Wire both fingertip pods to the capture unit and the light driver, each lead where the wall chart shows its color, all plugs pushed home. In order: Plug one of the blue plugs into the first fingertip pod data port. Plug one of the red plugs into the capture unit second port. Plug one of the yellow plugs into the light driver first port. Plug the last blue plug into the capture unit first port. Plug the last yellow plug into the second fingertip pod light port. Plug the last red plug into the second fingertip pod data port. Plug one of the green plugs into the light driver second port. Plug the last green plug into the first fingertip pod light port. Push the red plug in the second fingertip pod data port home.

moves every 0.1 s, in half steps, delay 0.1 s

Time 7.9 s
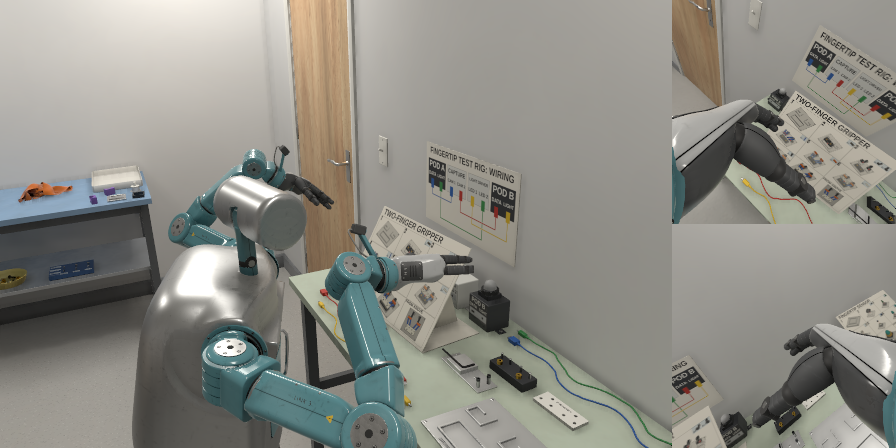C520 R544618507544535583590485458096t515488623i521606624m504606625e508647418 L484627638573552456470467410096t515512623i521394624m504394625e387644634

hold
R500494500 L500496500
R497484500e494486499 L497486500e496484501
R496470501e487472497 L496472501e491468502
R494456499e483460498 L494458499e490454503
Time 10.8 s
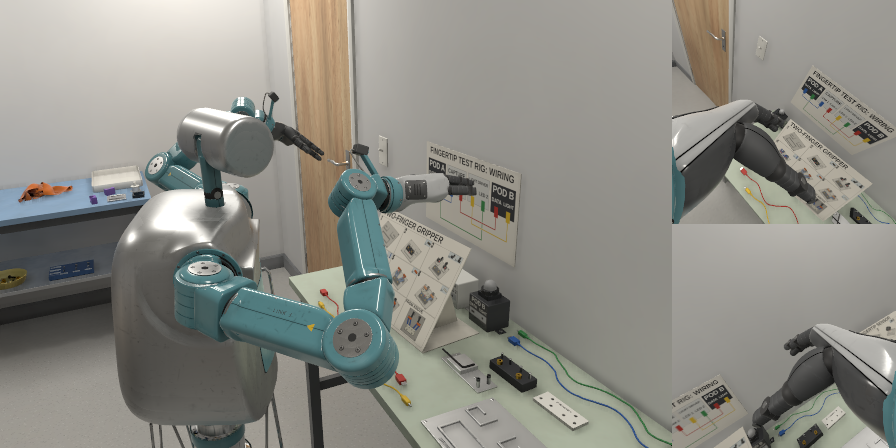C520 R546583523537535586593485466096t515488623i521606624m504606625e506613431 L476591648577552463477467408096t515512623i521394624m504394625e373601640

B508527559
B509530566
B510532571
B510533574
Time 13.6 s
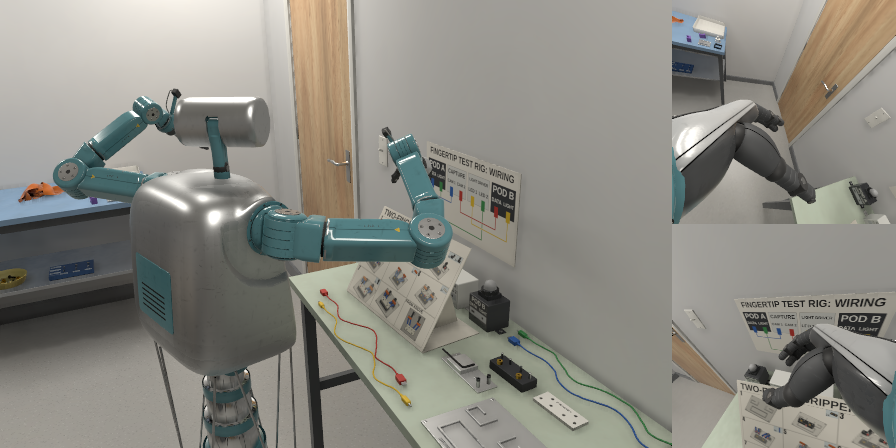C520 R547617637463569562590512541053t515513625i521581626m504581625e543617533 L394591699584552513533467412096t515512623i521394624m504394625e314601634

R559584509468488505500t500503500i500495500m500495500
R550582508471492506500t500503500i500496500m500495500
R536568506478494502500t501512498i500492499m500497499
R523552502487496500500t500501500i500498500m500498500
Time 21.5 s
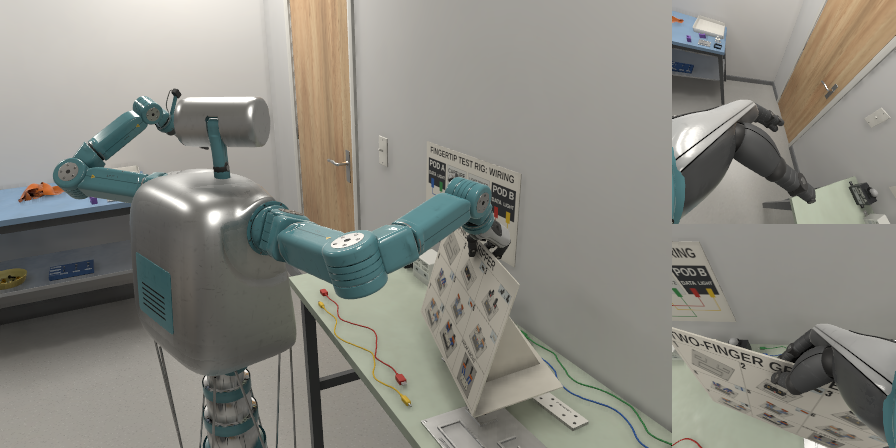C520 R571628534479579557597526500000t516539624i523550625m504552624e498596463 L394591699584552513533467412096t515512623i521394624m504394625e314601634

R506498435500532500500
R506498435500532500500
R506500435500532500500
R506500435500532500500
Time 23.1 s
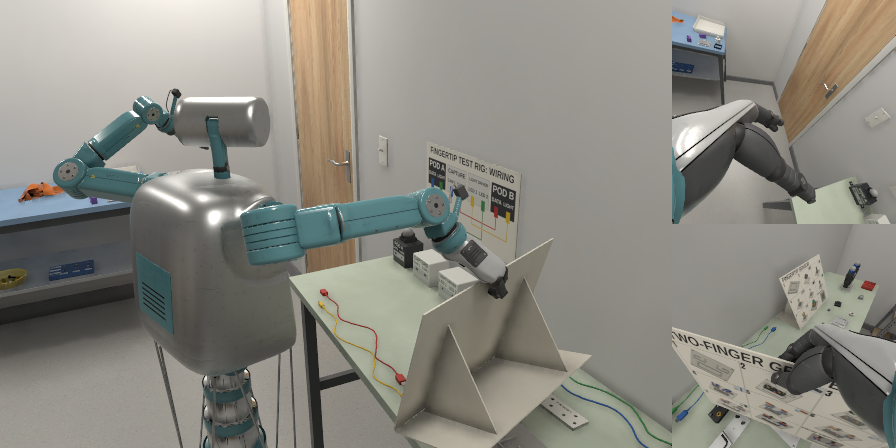C520 R567625495535579550556525421000t516539624i522550625m505552624e468582460 L394591699584552513533467412096t515512623i521394624m504394625e314601634

R471500487498528501500e486520493
R474514488498522501500e488528489
R477530488500514500500e488534489
R480544488500506500500t505529486e482528491
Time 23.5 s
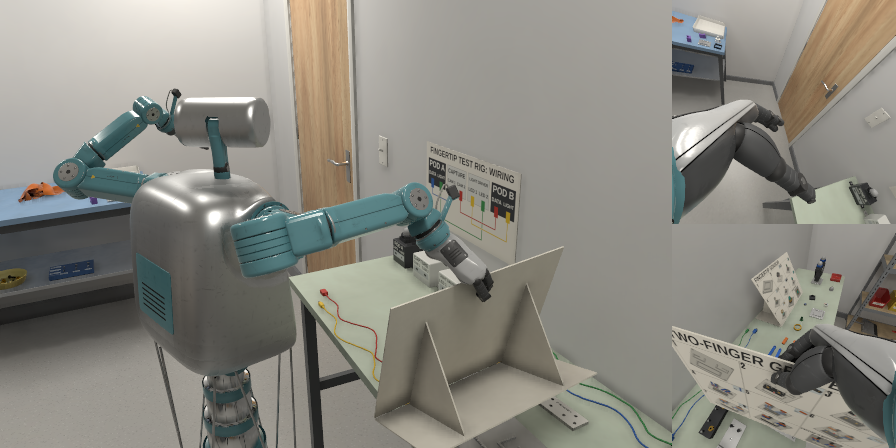C520 R561627492544579542539525412000t516539624i522550625m505551624e465588458 L394591699584552513533467412096t515512623i521394624m504394625e314601634

R481554490e481520495
R485556494
R491550495
R497540490
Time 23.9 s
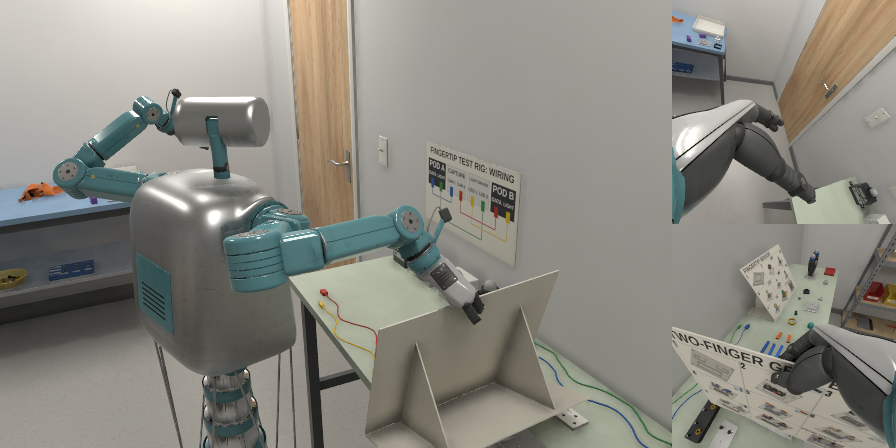C520 R558639490544579542538525411000t516539624i522550625m505551624e462592458 L394591699584552513533467412096t515512623i521394624m504394625e314600634

R502532483
R507524476
R511518473500502500500
R508510481
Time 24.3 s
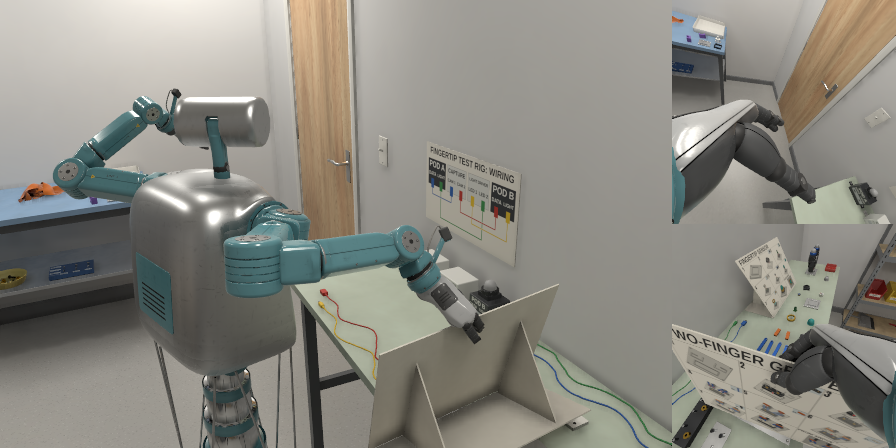C520 R558645486544579542538525411000t516539624i522551625m505551624e462593457 L394591699584552513533467412096t515512623i521394624m504394625e314600634

hold
hold
hold
R505506488
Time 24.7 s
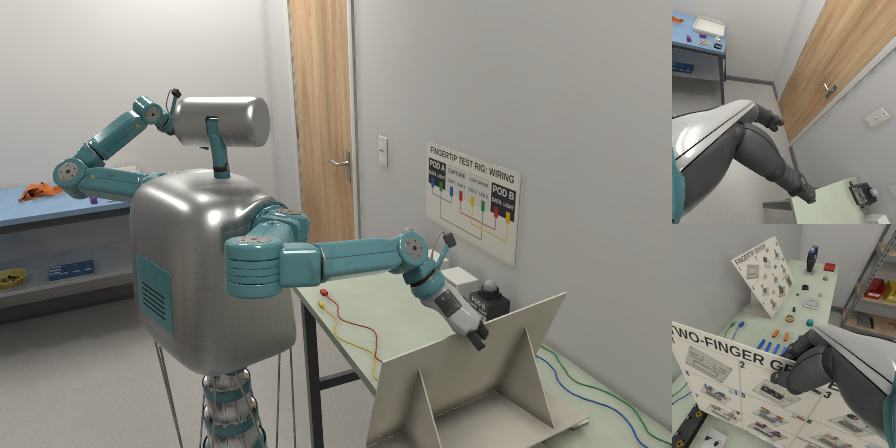C520 R559646484545579542538526411000t517539624i522551625m505551624e462593457 L394591699584552513533467412096t515512623i521394624m504394625e314600634

R511512475
R511514473t504528486i497481490m500489493
R508514478
R506510485
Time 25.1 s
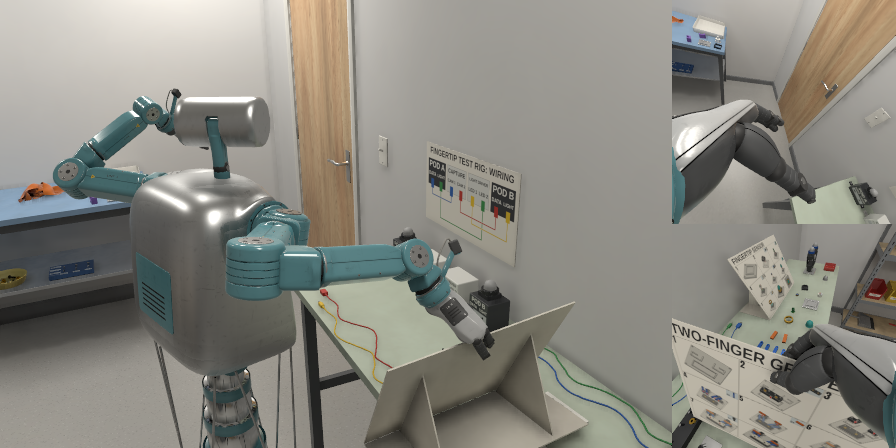C520 R561649479545579542538526411000t517539623i521551625m502550623e462594457 L394591699584552513533467412096t515512623i521394624m504394625e314600634

R504506489500500500500t503522491i499485493m503491495e502510499
R502504493t501507498i500495498m502497499
Rt500499500i501500500m500501500
Rt499499500i500501500m499502500
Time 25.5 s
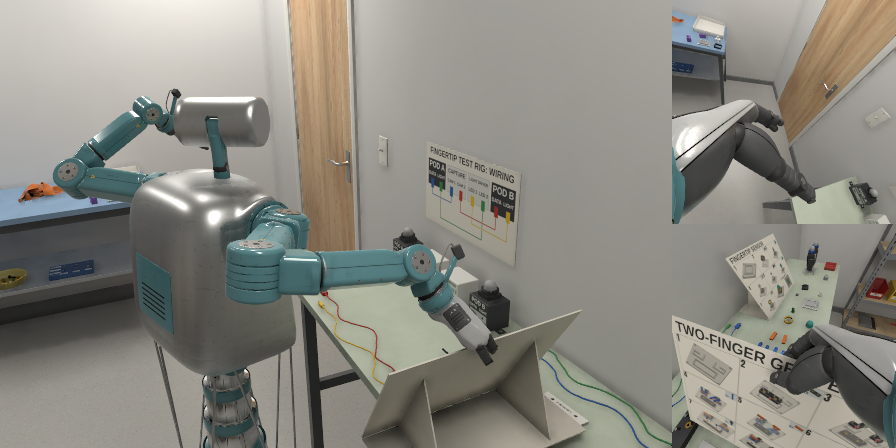C520 R562650478545579542538526411000t517538624i521552625m503550624e462595457 L394591699585552513533467412096t515512623i521394624m504394625e314601634

Rt499499500i500502500m499503500
Rt499499500i500502500m499503500
Rt499495500i500507500m499507501
Rt498488500i500513500m500513501
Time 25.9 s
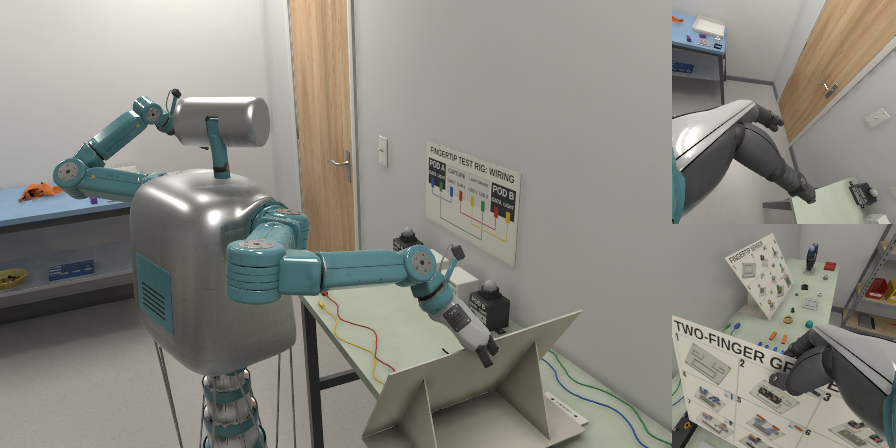C520 R562650478545579542538526411005t517535624i521555625m502554624e462595457 L394591699584552513533467412096t515512623i521394624m504394625e314601634

Rt498484499i500515500m501515501
Rt498486499
Rt499496500m502506501
Rt500502501
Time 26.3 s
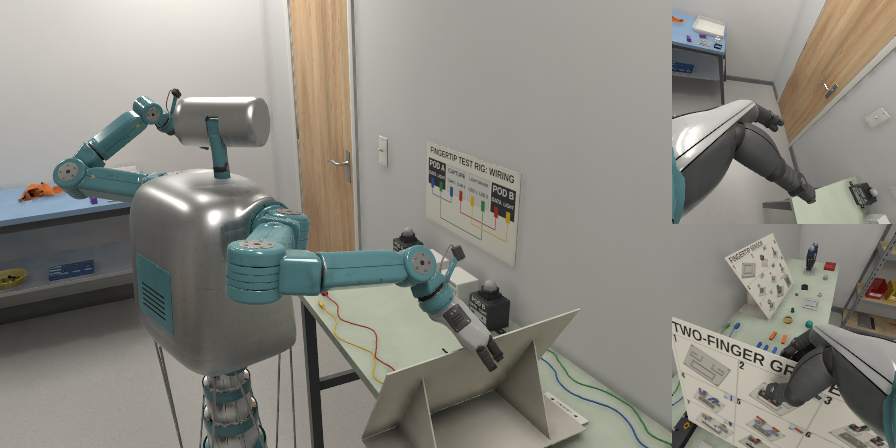C520 R562650478545579542538526411034t515520624i521570625m503569625e462595457 L394591699584552513533467412096t515512623i521394624m504394625e314601634

hold
hold
hold
hold
R502492496
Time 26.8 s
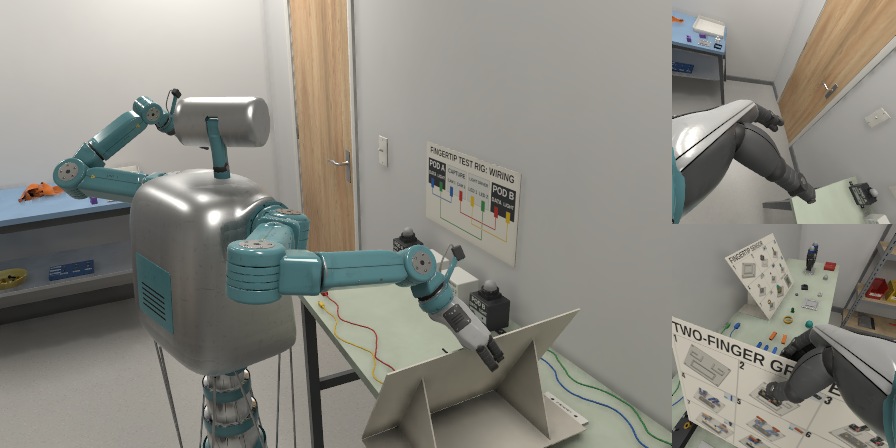C520 R562650478545579542538526411031t515523625i521570625m504570625e462595457 L394591699584552513533467412096t515512623i521394624m504394625e314601634

R504482492
R507468484
R509458477
R509456477
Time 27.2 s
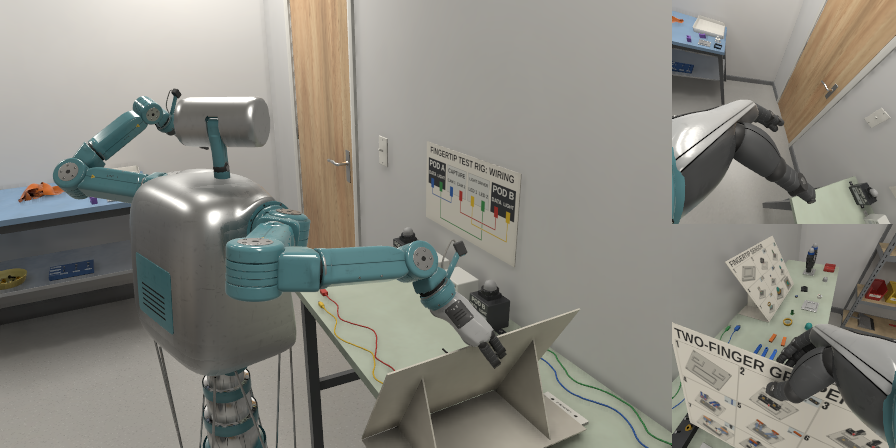C520 R563645475545579542538526411031t515523625i521570625m504570625e462593457 L394591699584552513533467412096t515512623i521394624m504394625e314601634

R509456477
R508466481
R505478488
R502488493
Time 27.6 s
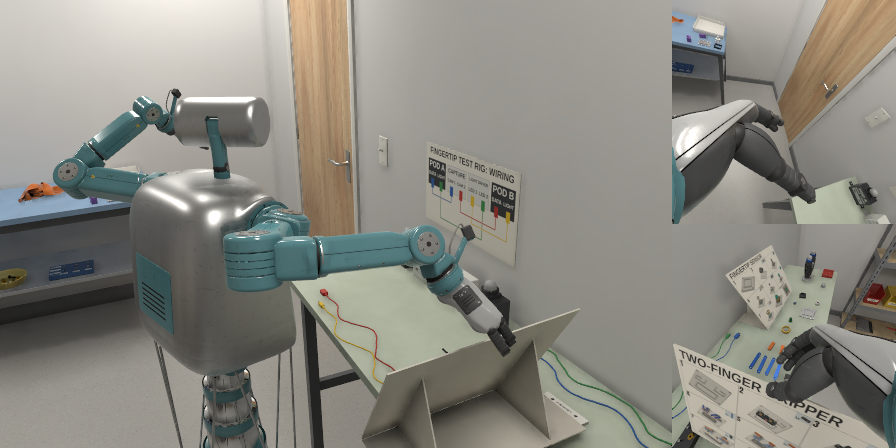C520 R565637471544579542538526411031t515523625i521570625m504570625e462590458 L394591699584552513533467412096t515512623i521394624m504394625e314601634

hold
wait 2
Rt500499500i500502500
Rt500492501i499510502m500491494
Rt500479501i497523501m501478478
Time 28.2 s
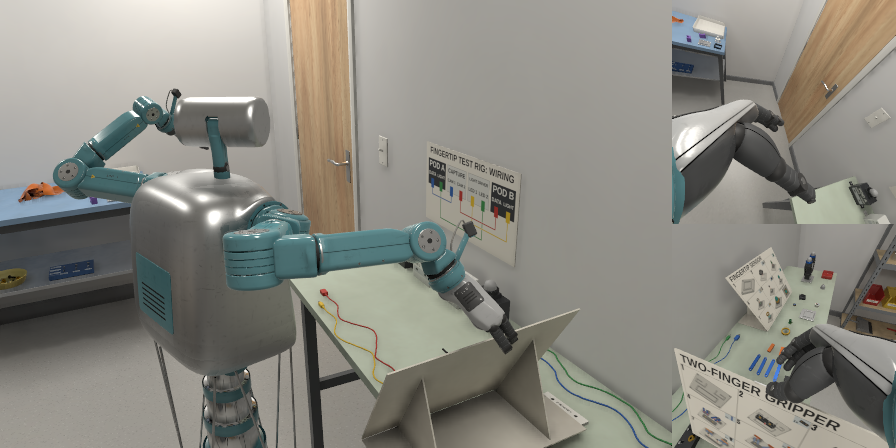C520 R565636470545579542538526411032t515523625i521571626m504570625e462590458 L394591699584552513533467412096t515512623i521394624m504394625e314601634

Rt500473500i495527500m501477463
Rt500472497i495525496m501483459
Ri498515497m500494472
Ri498506498m501499486
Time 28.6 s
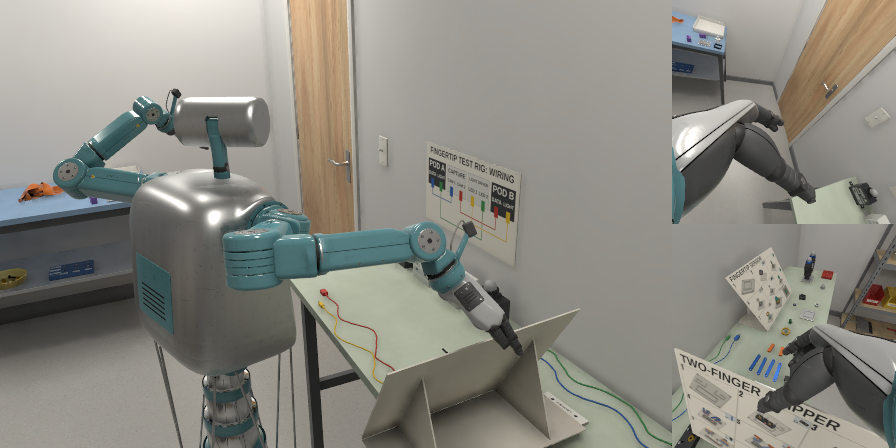C520 R565636470545579542538526411063t515494625i517601625m505544584e462590458 L394591699584552513533467412096t515512623i521394624m504394625e314601634

Rm501500495
Rm501500497
hold
hold
R500490503t500509502i500497501
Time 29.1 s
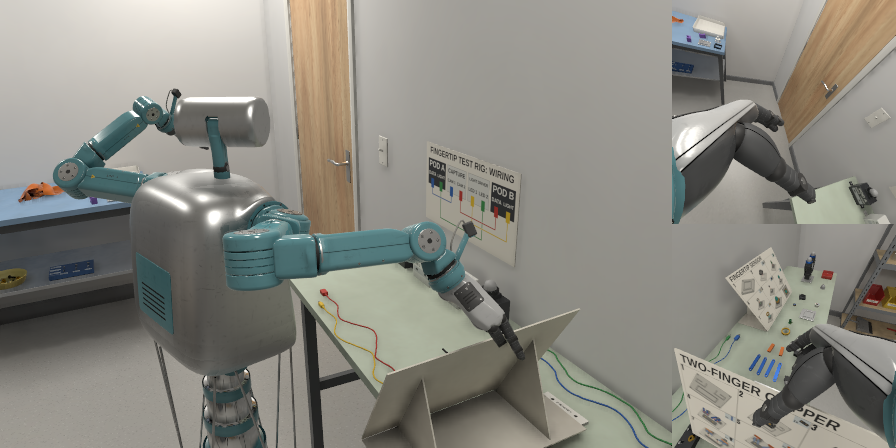C520 R565636470545579542538526411071t515488623i515605624m506544574e462590458 L394591699584552513533467412096t515512623i521394624m504394625e314601634

R498478504t500515502i500492502
R498460507t500517501i500489501e502506499
R496446508t500512500i500488500e503520495
R498440510t500510500i500489500e512530493
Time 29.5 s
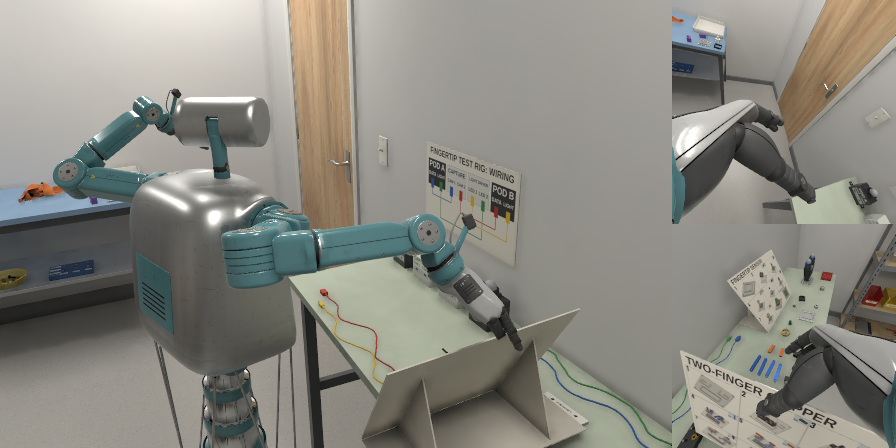C520 R564629471545579542537526411051t515503625i515595626m506543574e462592458 L394591699584552513533467412096t515512623i521394624m504394625e314601634

R498442510t500512500i500488500e519532492
R498456507t500516500i500487500e519524495
R498470504i500488500e513514497
Rt500509500i500488500
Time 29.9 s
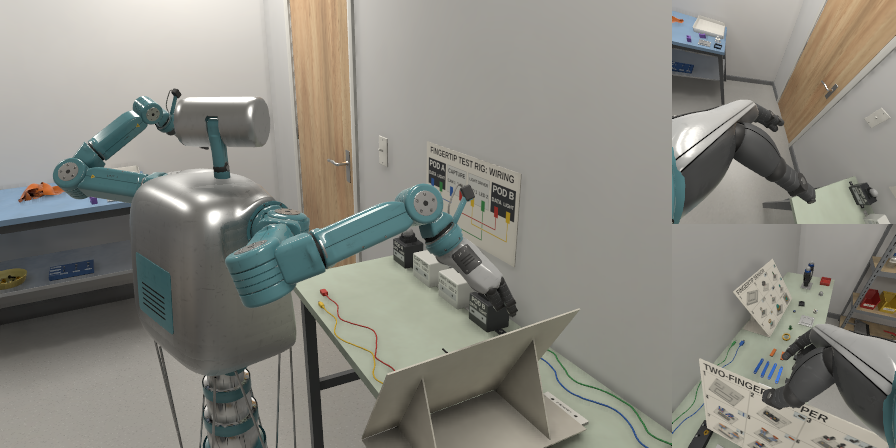C520 R564619473545579542537526411029t515518625i515580625m506543574e465597456 L394591699584552513533467412096t515512623i521394624m504394625e314601634

Rt500500499i500496500
R501500502t501511497i501487497m500500498
Rt500501500i500497500m499500500
Rt501507499i501491499m500500499
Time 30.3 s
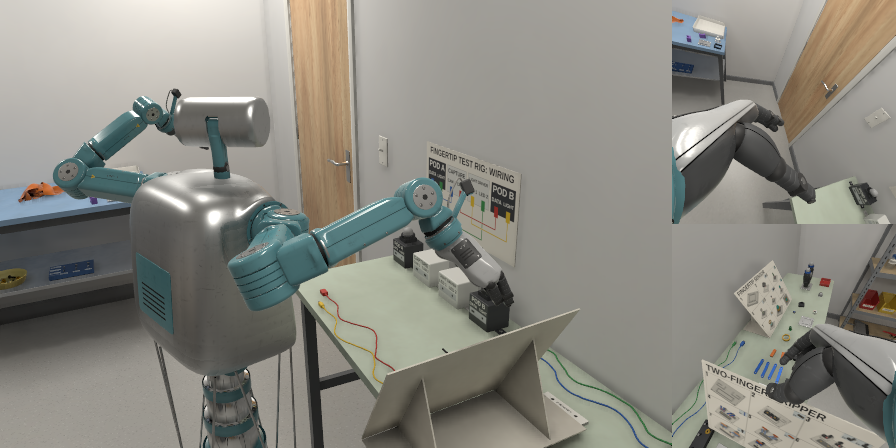C520 R564617473545579542537526411015t515526623i516569624m506543573e466597456 L394591699584552513533467412096t515512623i521394624m504394625e314601634

Rt500497501i500502501m500500501
R502500509500496497500t500495501i499504501
R507500521501492492500i499506501
R512502537503486485500
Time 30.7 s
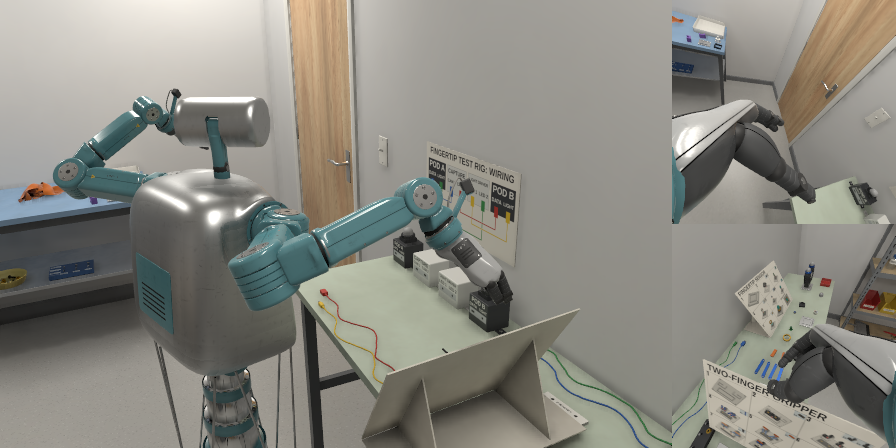C520 R564617474545578543540525412017t515524624i516570625m506543574e466598456 L394591699584552513533467412096t515512623i521394624m504394625e314601634

R517502548503482482500
R518502560503478479500
R521504566505476475500
R522510567505476475500e507540496
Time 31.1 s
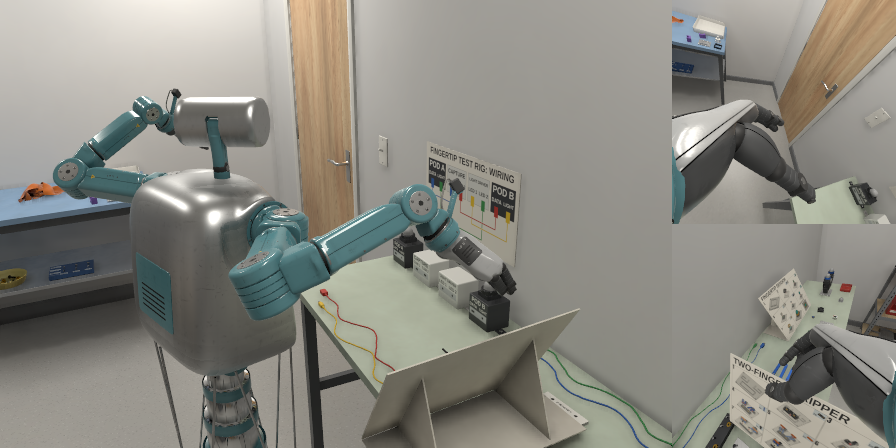C520 R568618486549571551555520419021t515522625i515572626m506543574e466603456 L394591699584552513533467412096t515512623i521394624m504394625e314601634

R522514565504476473500
R525520565504476473500
R523524566505476475500
R521526563505478478500
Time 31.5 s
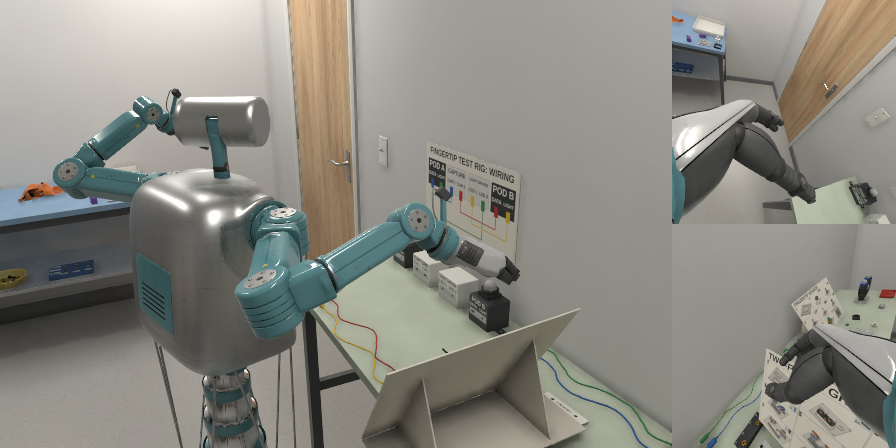C520 R573621501551559562572510431021t515522625i515572626m506543574e469611455 L394591699584552513533467412096t515512623i521394624m504394625e314600634

R517524556503480479500
R515518540502486483500
R509512526501490489500e510526502
R504506515e507514502
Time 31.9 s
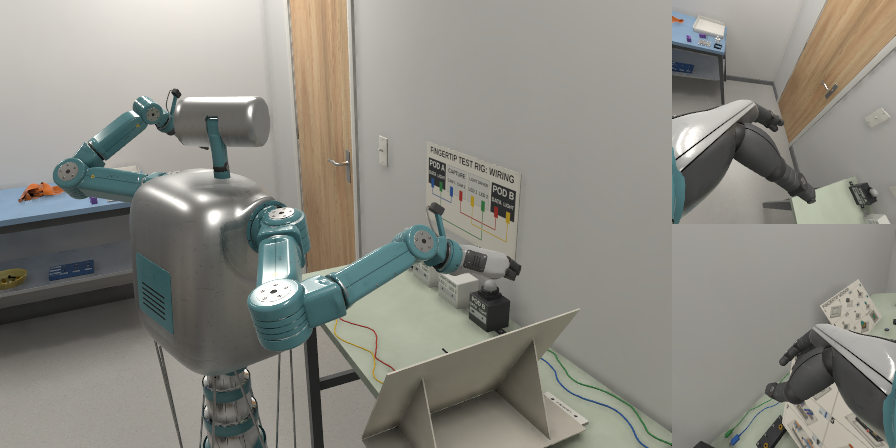C520 R577625512550551570581501441021t515522625i515572626m506543574e472616456 L394591699584552513533467412096t515512623i521394624m504394625e314600634

R501502504502498499500
hold
hold
hold
